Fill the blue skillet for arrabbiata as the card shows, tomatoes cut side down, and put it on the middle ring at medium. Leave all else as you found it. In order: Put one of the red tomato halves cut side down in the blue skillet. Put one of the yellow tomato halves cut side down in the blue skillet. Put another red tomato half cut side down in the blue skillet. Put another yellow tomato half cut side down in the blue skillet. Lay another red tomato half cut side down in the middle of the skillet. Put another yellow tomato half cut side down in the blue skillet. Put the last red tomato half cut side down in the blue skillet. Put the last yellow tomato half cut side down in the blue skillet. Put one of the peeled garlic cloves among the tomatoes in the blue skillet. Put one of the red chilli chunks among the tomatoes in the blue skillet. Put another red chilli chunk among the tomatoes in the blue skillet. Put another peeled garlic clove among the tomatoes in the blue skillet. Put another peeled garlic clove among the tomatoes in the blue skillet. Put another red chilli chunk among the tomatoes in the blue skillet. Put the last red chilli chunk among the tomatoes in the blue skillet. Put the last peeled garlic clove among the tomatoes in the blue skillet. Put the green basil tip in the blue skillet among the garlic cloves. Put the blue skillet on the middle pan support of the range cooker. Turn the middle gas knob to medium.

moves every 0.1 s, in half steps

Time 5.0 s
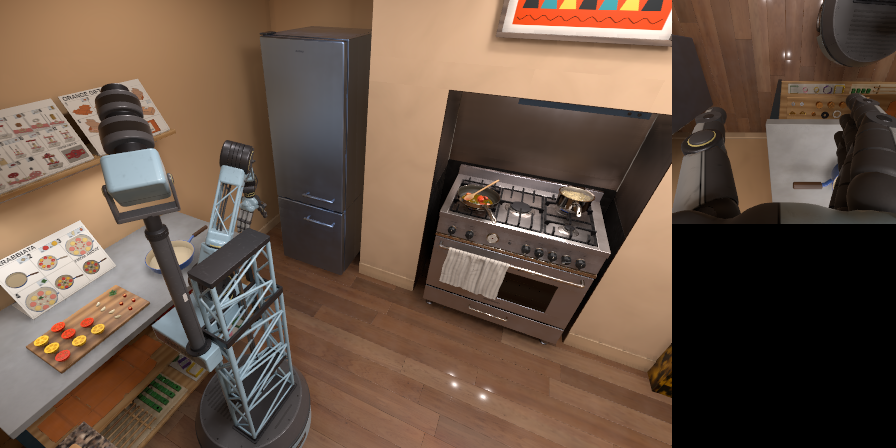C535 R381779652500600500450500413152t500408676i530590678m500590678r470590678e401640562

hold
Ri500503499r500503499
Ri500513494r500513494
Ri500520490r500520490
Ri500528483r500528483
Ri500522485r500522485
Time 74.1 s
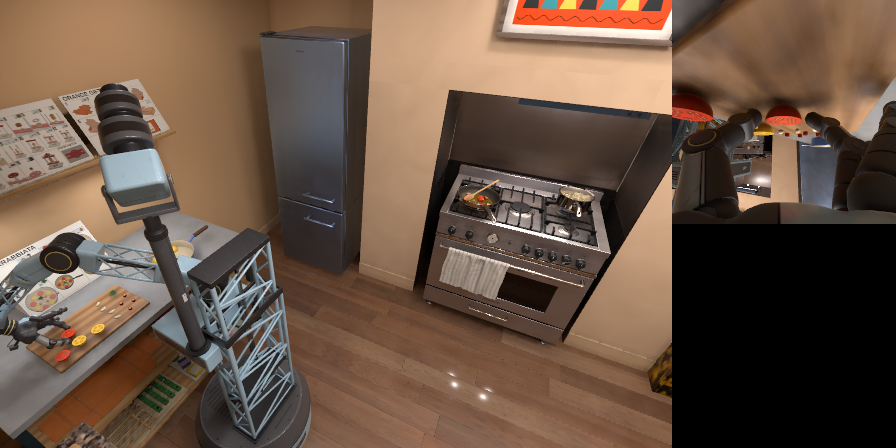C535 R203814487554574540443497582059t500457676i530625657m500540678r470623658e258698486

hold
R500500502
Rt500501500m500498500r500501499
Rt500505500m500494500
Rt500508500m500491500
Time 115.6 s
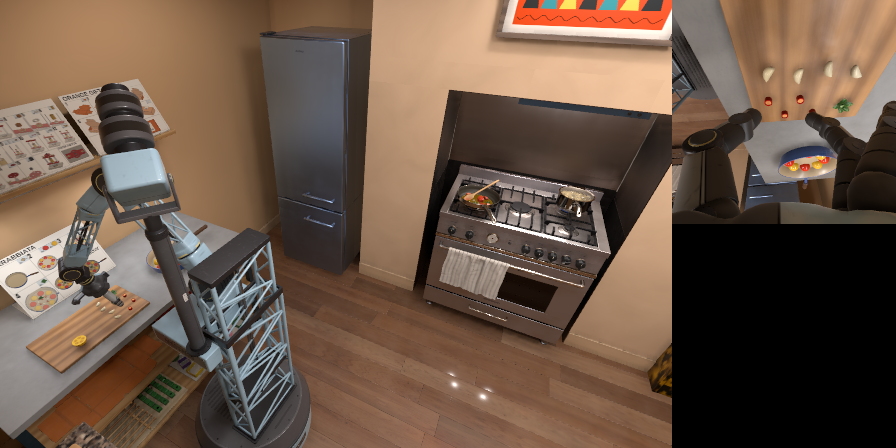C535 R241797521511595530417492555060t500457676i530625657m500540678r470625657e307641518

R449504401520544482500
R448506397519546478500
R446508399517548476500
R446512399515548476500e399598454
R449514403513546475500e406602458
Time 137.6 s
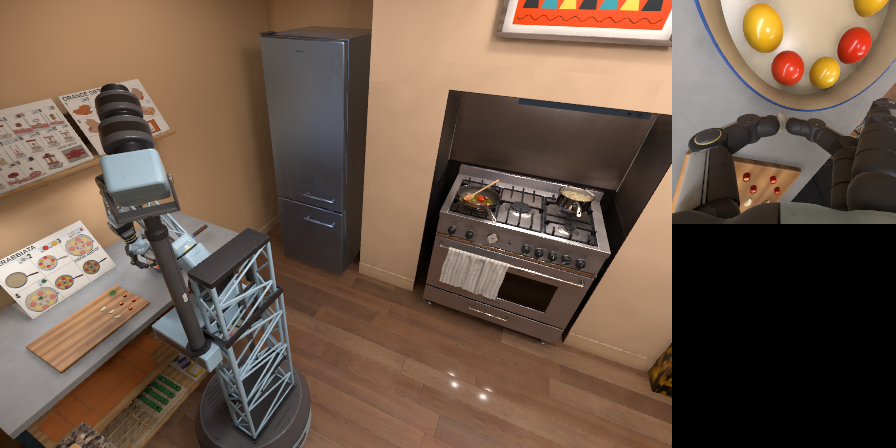C535 R253808592522597499597478497007t500482658i530616664m500512660r470616663e294655537

R575496598500522496500e520506555
R575498598500522496500e519508557
R570500591500520496500
R559502582500518496500
R543504558500512498500
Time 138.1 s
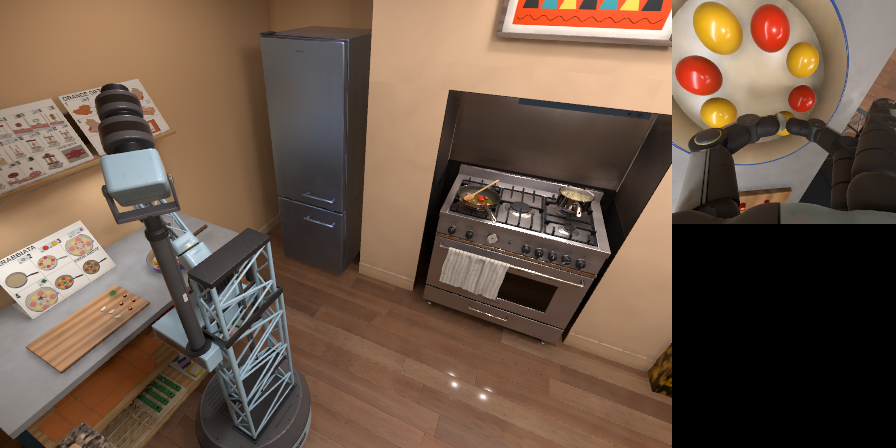C535 R270808614524597494595475480007t500482658i530616664m500512660r470616663e298658551

R526506535500508498500
R512502516
hold
R500500500
hold
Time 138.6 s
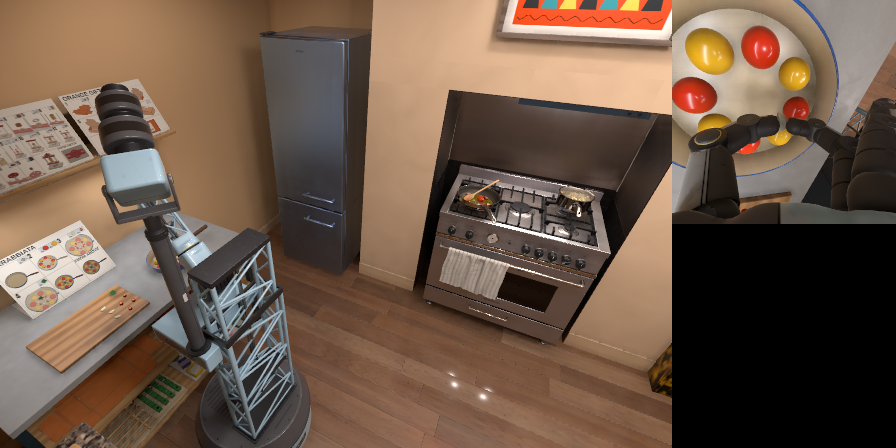C535 R274809619525597494594474477007t500482658i530616664m500512660r470616663e298659554

hold
hold
R500516500
R498532500
R498548500
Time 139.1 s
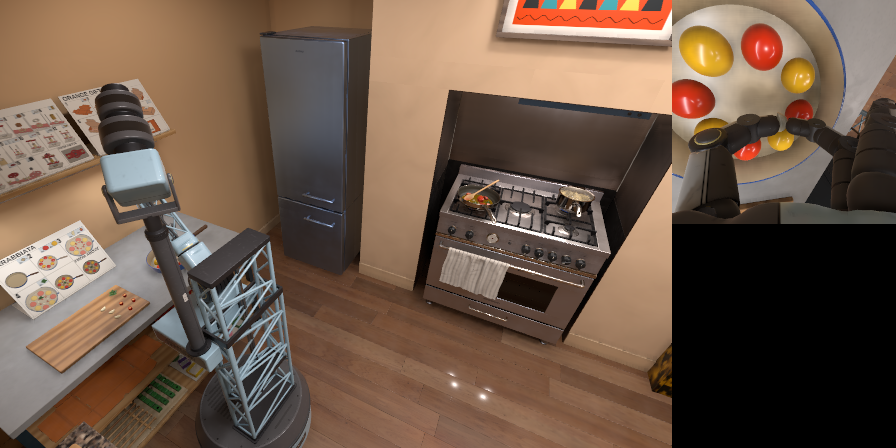C535 R273812619525597494594474477007t500482658i530616664m500512660r470616663e297661555

R498552500
R500542500
R500524500t500501499i500502498m500498500r500499501
R502508500i500501499m500499500
R500502500t500499500i500501499m500501500r500501500
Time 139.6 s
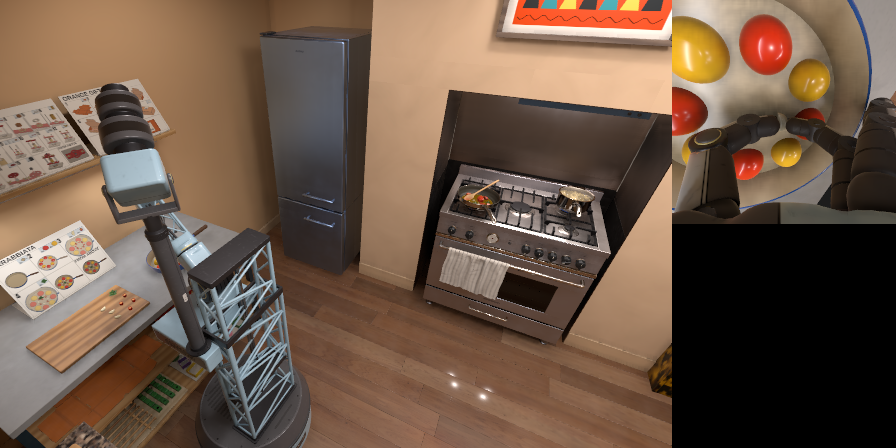C535 R273821619525597494594474477007t500482658i530614666m500512660r470616664e293666558

R500500500r500501499
Rt500498500i500503498m500502499
Rt500496500i500507495m500505500r500502498
Rt500497500m500505500r500502498
Ri500507494r500505496
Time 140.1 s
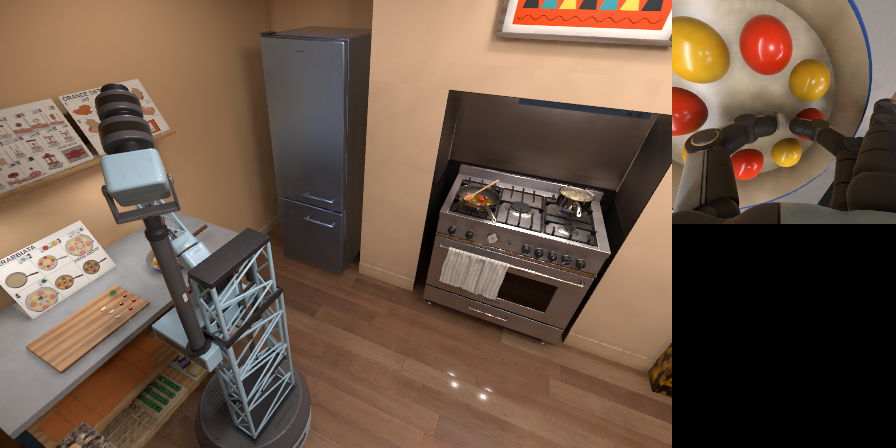C535 R273821619525597494594474477015t500479658i530619662m500517660r470613666e293666557

Ri500506495
hold
hold
Ri500501499r500505496
Rr500505496
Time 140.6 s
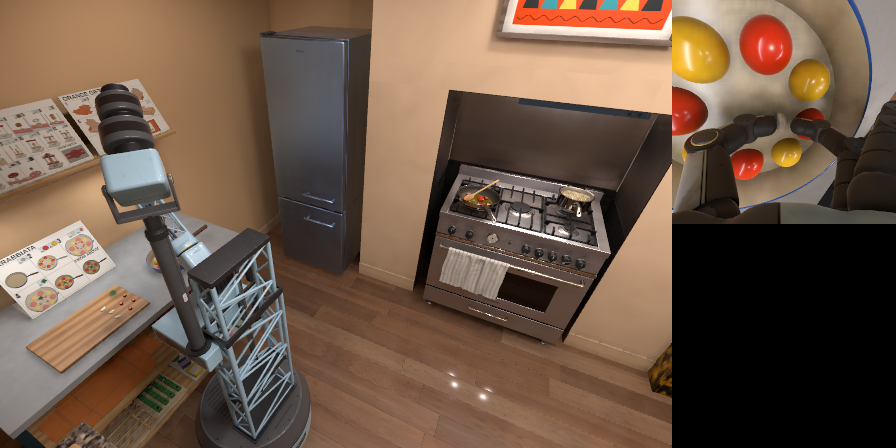C535 R273821619525597494594474477016t500479658i530624658m500518660r470615665e293666557

Rt500501500r500505496
Ri500502498r500505496
R500498500r500505496
R498484498r500505495
R497468492500498500500t500498500m500502501r500504496e517478490
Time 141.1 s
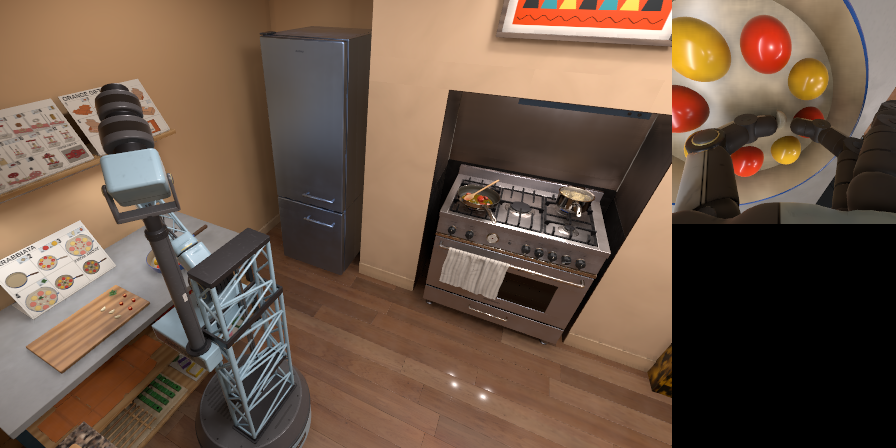C535 R273819619525597494594474477015t500479658i530623659m500518660r470621661e294666557

R485454470500494502500t500495500i500503497m500505501r500504496
R472448444500488502500m500505500r500503497
R455454420502482504500
R449468405502480504500
R448480399500478504500r500503497
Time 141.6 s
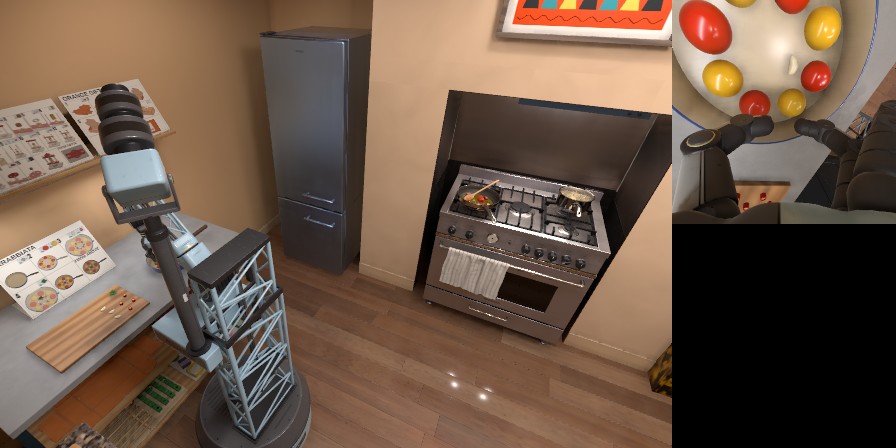C535 R265809603523597498597477488025t500475658i530622659m500523660r470619662e298655544

R448486397500478504500r500503497
R448488397500478504500r500503497e502478448
R446490397500478504500r500503497e502482452
R446492397500478504500e500486454
R448496397498478504500
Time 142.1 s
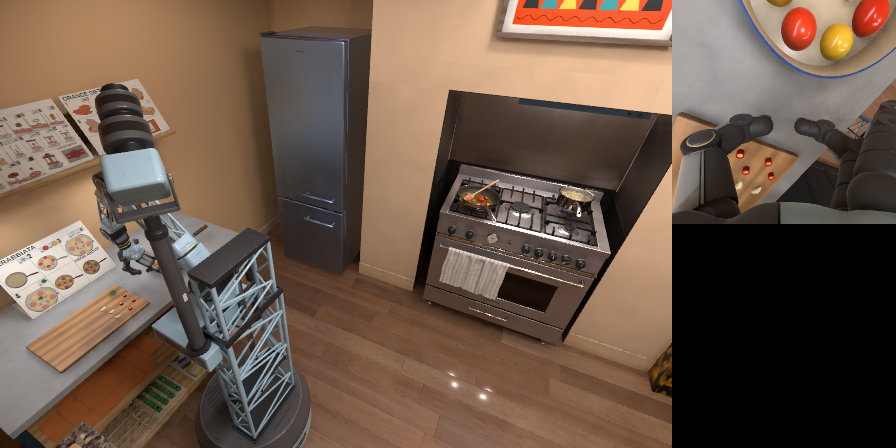C535 R249805573519598502598481510026t500474658i530622659m500523660r470616665e298650530

R448496399498478504500r500506495
R448500399498478504500r500506495
R451504405500480504500
R457508418500482504500r500505496
R471508442498488504500r500505496
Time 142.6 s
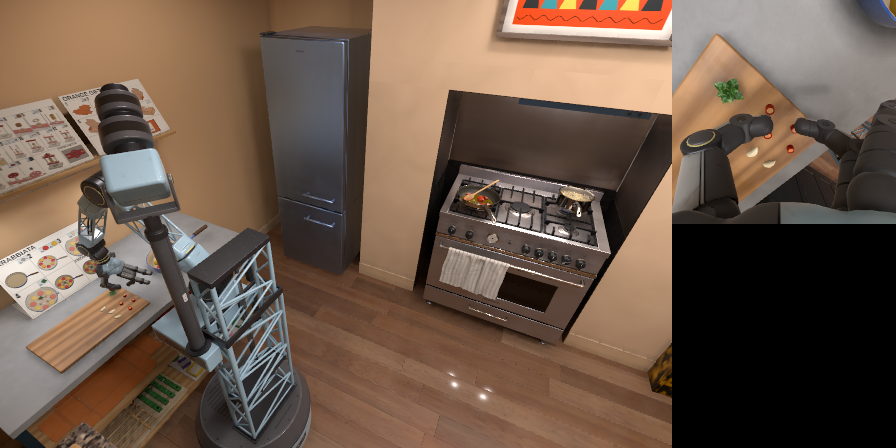C535 R237806549515599505595484528026t500474658i530622659m500523660r470620662e295649518

R482508466498492502500r500505496
R493504487r500504496
hold
Rr500503497
Rr500505496
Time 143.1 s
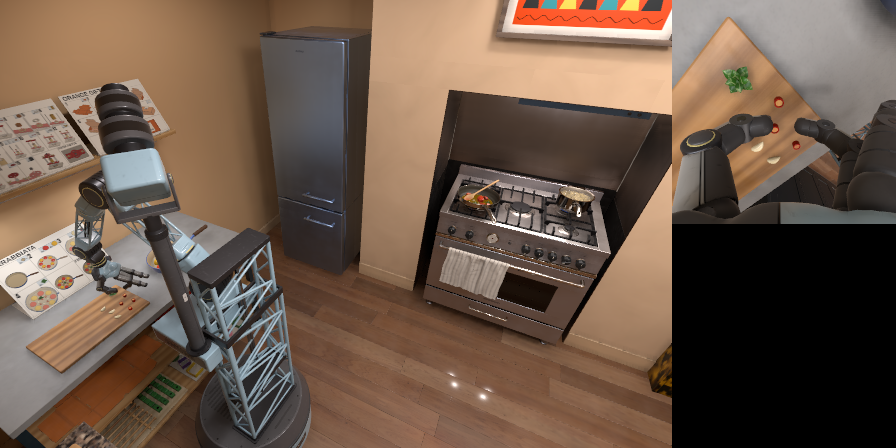C535 R236807547515599505594484530026t500474658i530622659m500523660r470621660e294650516

R500500500
Rr500503497
hold
hold
R499514506500500504500
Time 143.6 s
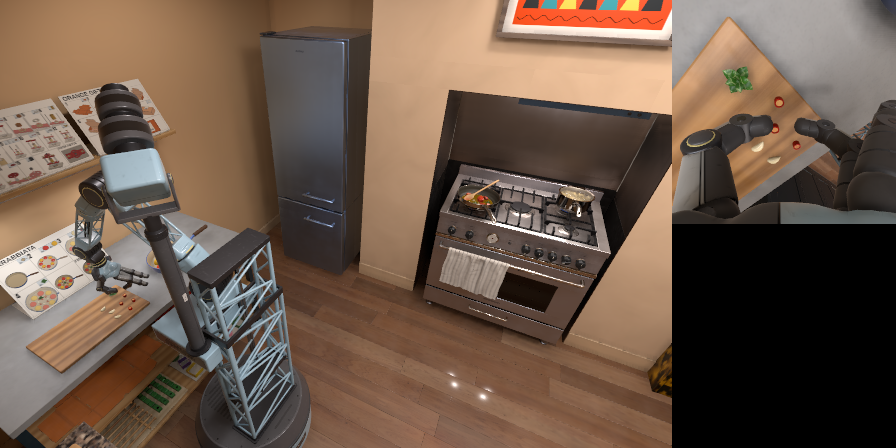C535 R235807546515599504594484530026t500474658i530622659m500523660r470625657e294650516

R499532510497500508500
R501550510497500508500
R499556508499500506500e477524525
R500544502500500504500e480522518
R500526502
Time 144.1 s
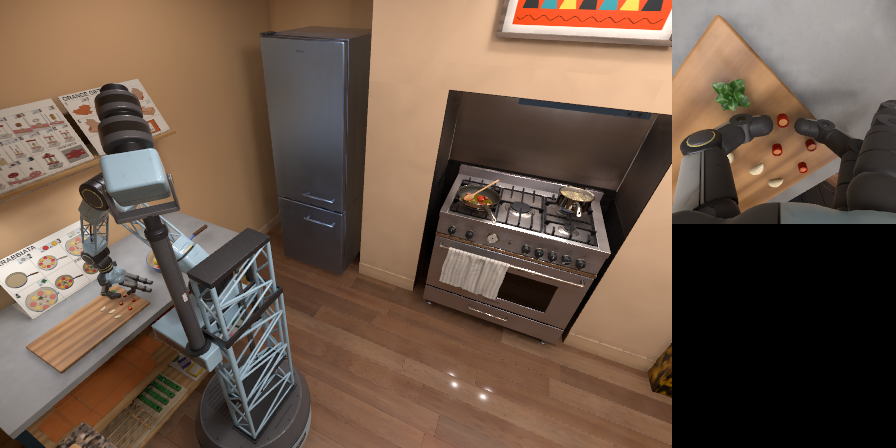C535 R235819548510599503595490530026t500474658i530622659m500523660r470625656e290654521

R502510500
hold
hold
Rt500501500i500502498m500499500
Rt500504500m500495500
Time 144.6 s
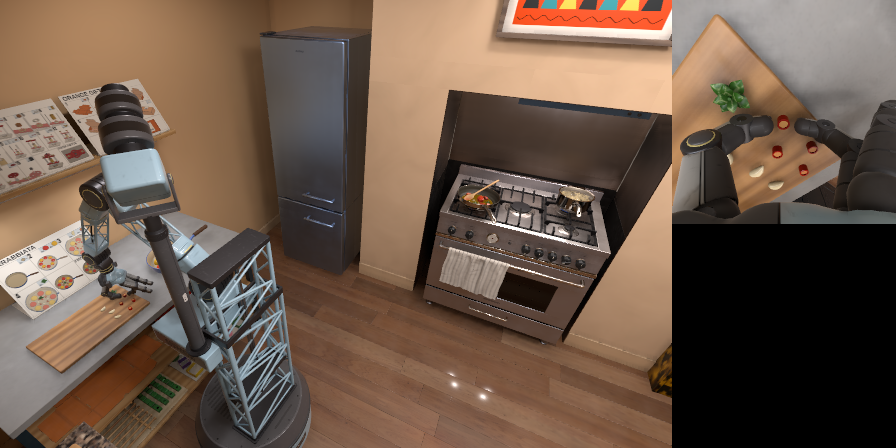C535 R235819548509600503595491530025t500475657i530622659m500523660r470625656e289655522

hold
Ri500503497m500495500
Rt500503501m500495500
Rt500503501m500495500
Rm500495500
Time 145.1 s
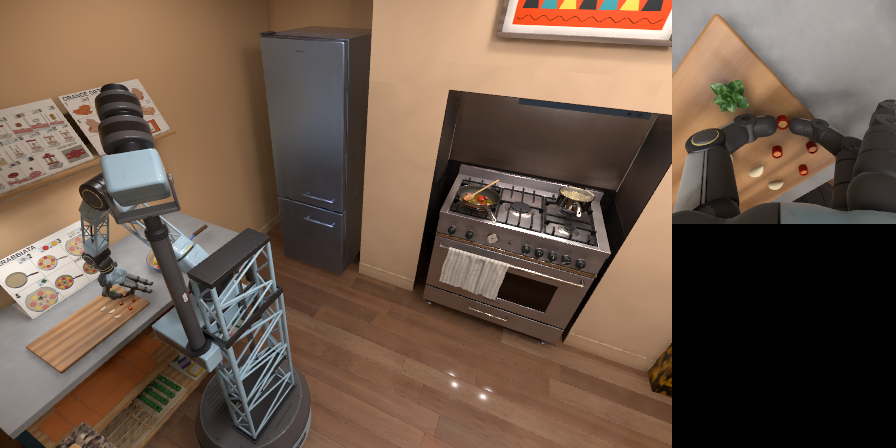C535 R235819548509600503595491530013t500479658i530621660m500516660r470625656e289655522

Rt500499500m500499500
Ri500502498m500499499r500496503
Ri500500499r500494505
Rt500501500i500499500m500498499r500494505
Rr500496504
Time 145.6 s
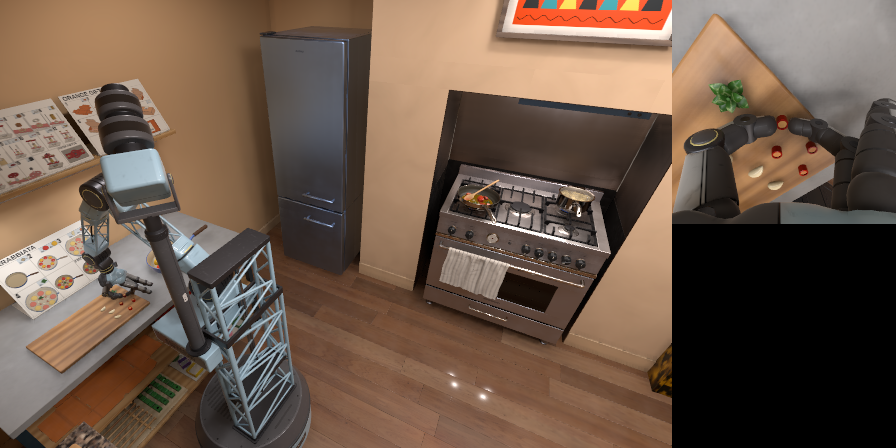C535 R235820548509600503595490530013t500479657i530616664m500515660r470619661e289655522

Rr500496503
hold
R500498500i500505496r500498501
R500494500r500499501
R503482504
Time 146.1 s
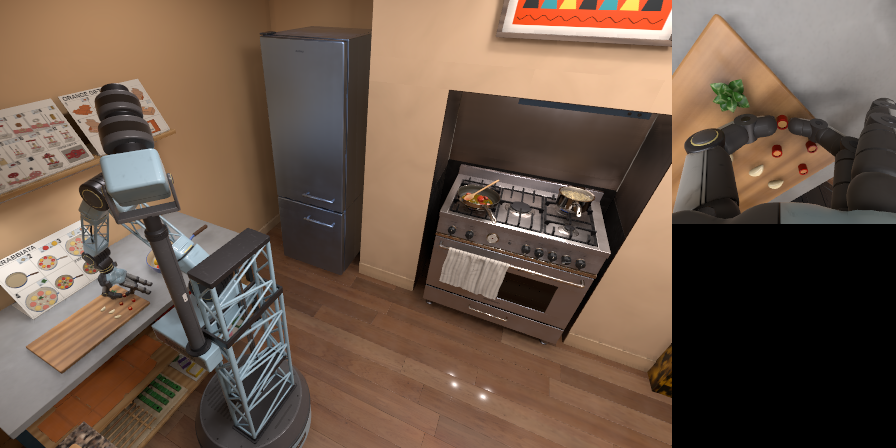C535 R235819548509600503595490530012t500479658i530616665m500515660r470616664e290655521

R508470515500502498500
R521460541500508496500
R532456568500512496500
R543462592500514496500
R550472601501516494500e523490543
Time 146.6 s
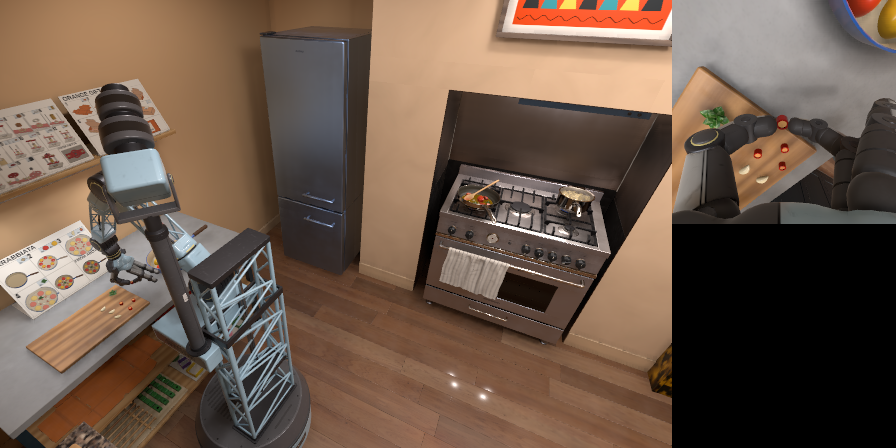C535 R242810561512599503597488523012t500479658i530617664m500515660r470615665e296650525

R552482605501518492500e519498547
R554486607501518492500
R554490607503518494500
R552492607503518494500
R554496607501516492500
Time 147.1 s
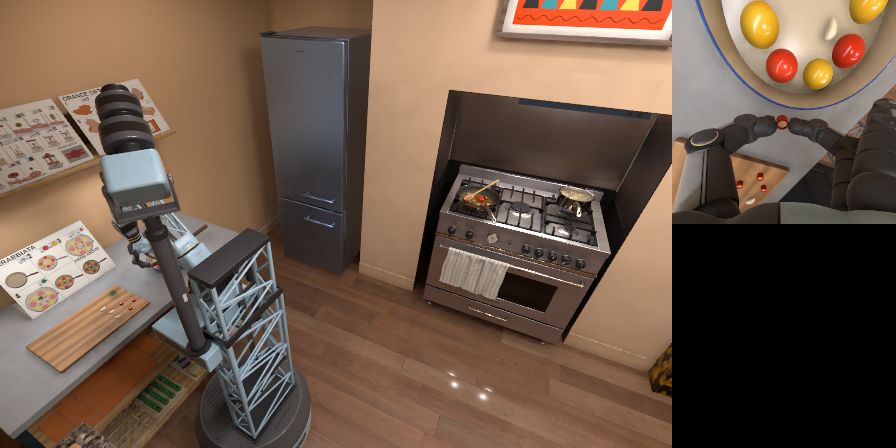C535 R257806592518598501598482505012t500479658i530617664m500515660r470615665e300651537

R553498609501516492500
R554502607501518494500e501522559
R552504605501518494500e503524561
R549510599501516494500
R542514588501514494500
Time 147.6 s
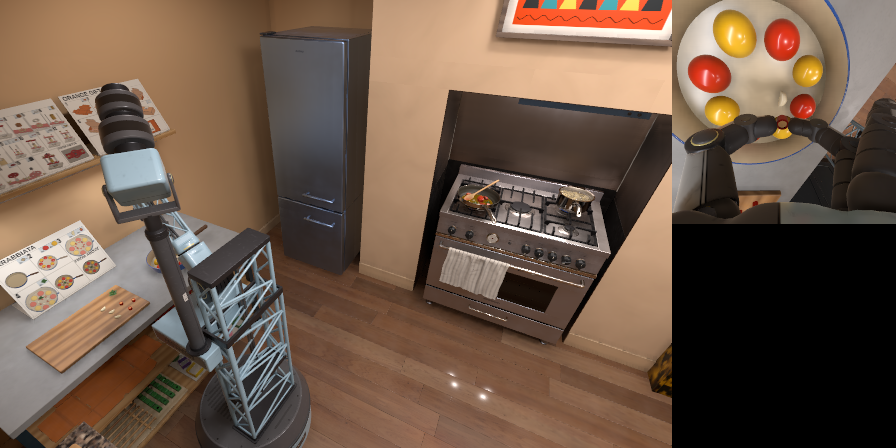C535 R269807617524597497597476492012t500479658i530617664m500515660r470615665e300657552

R531514562500510496500
R520512537
R507506513
R502500504502500500500
R500500500
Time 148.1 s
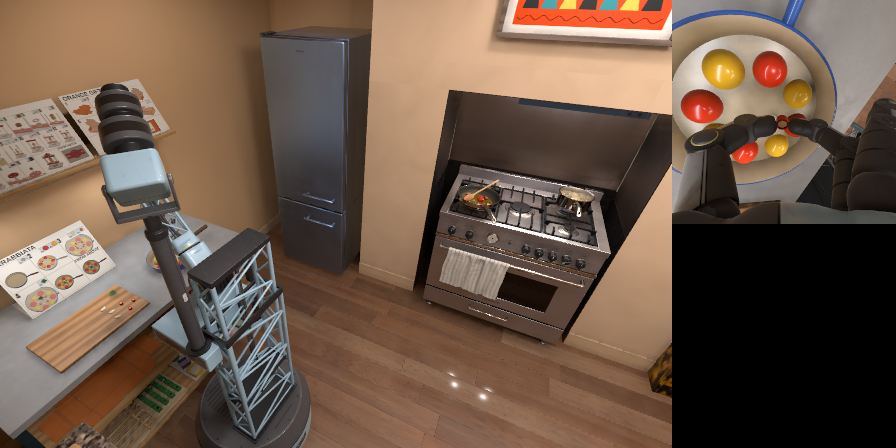C535 R274809626525597496596475488012t500479658i530617664m500515660r470615665e299661558

hold
hold
hold
R500514500
R500532500
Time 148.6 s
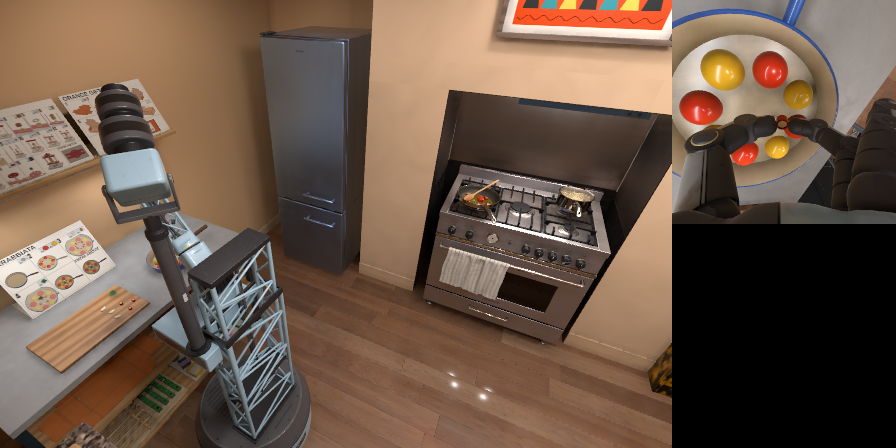C535 R274811626525597497596475487012t500479658i530617664m500515660r470615665e299662558

R500548500
R500552500
R500540500
R500524500i500502498
R500510500i500501499m500499500
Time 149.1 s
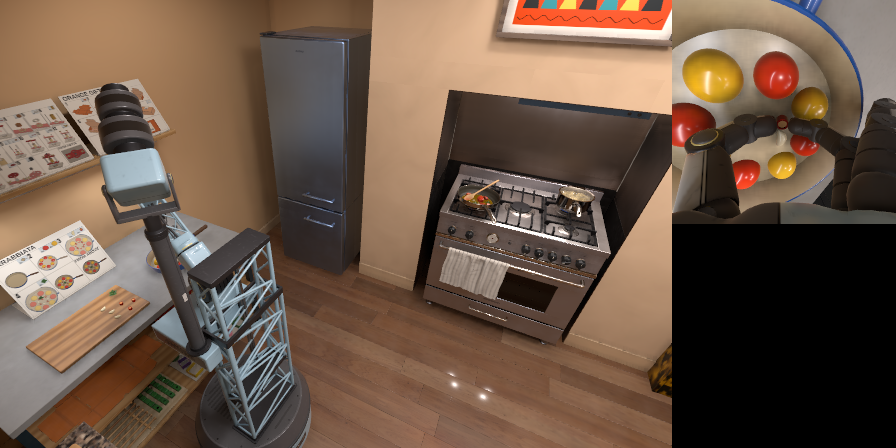C535 R274821626525597496596475488012t500479658i530616664m500515660r470615665e294668561

Rt500499500i500501500m500501500
hold
Rt500498500m500501500
Rt500498500i500501499m500502500
Rt500497500
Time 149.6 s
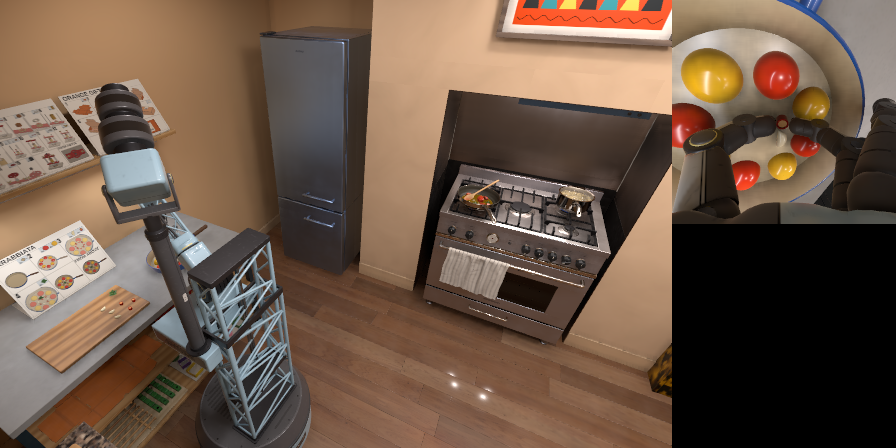C535 R274821626525597497596475487016t500478658i530617664m500517660r470615665e294668561

hold
hold
Rt500498500
hold
hold
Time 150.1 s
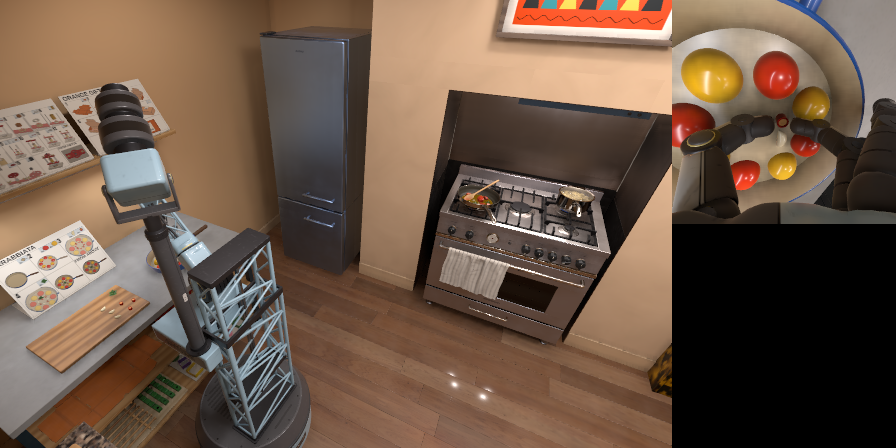C535 R274821626525597497596475487019t500476657i530617664m500518660r470615665e294668561

R498484498
R495468489500498500500t500498501m500502500e514478486
R486452464500492500500t500497501i500503498m500506500r500503497e518462466
R476448435500484502500t500499500i500505496r500506495e519450446
R465456409500476502500i500506495r500507494e514448433
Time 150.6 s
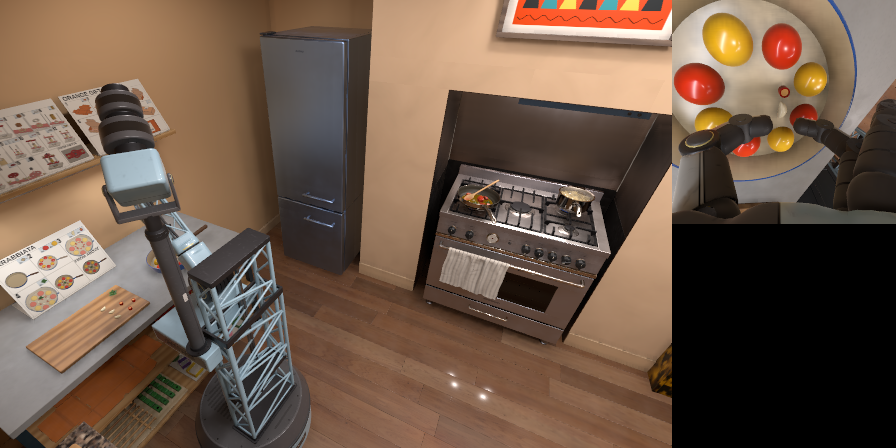C535 R270811617524597499597476495026t500474658i530621661m500523660r470619662e298660554

R460470394500474502500r500506495e510454431
R459480388500472502500i500504497r500504497e508462432
R457486386500472504500r500503498e508468434
R457488386500472504500e507472438
R457490388498472504500e507476444
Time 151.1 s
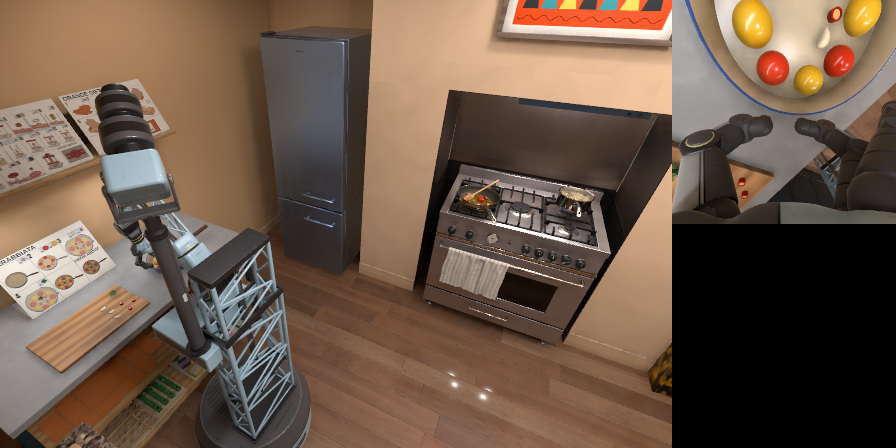C535 R259807587520598505596479520026t500474657i530624658m500524660r470625657e300650537

R457492388498472502500i500501499e504480446
R457494388498472502500
R457496386498472504500
R459496388498472504500
R459498388498472504500
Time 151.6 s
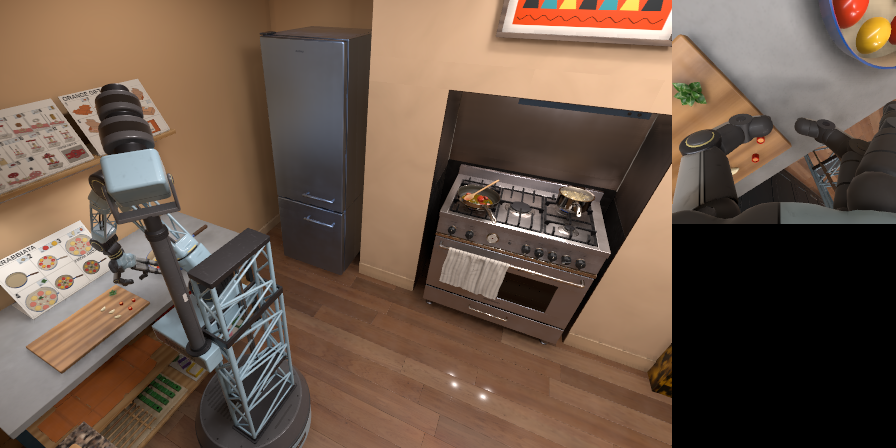C535 R248805558516598509588482544026t500474657i530625657m500524660r470625657e301646522

R457500388498474504500
R460504396498476504500e496498465
R467506409498478502500
R475508437498484502500
R484508462498490502500
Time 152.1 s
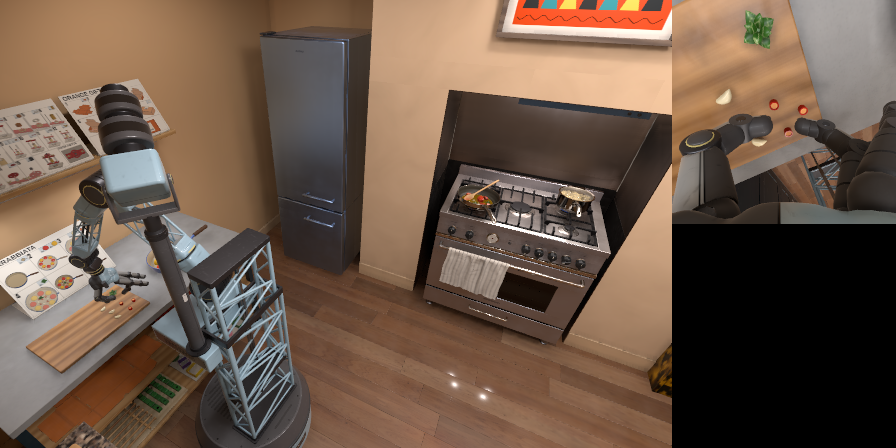C535 R239806536513599510579484560026t500474657i530625657m500524660r470625657e299646512

R494504483
hold
hold
hold
hold
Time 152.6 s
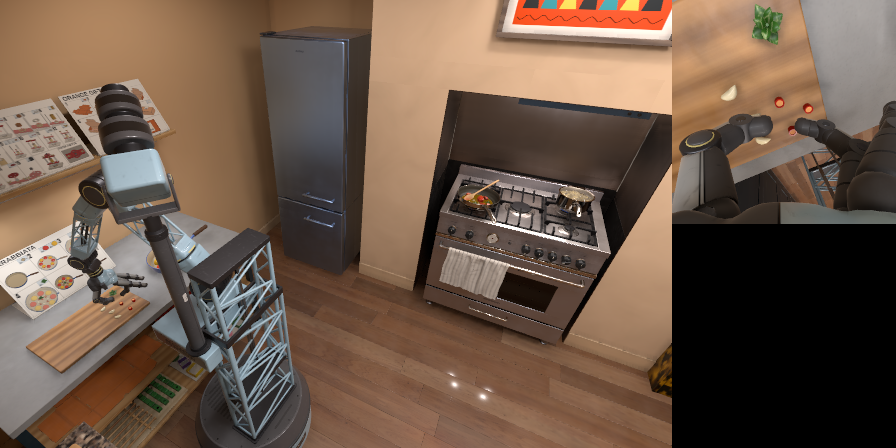C535 R239807534512599510578485561026t500474657i530625657m500524660r470625657e299646512

R497516506
R495532507
R495550507
R497554506
R500544504
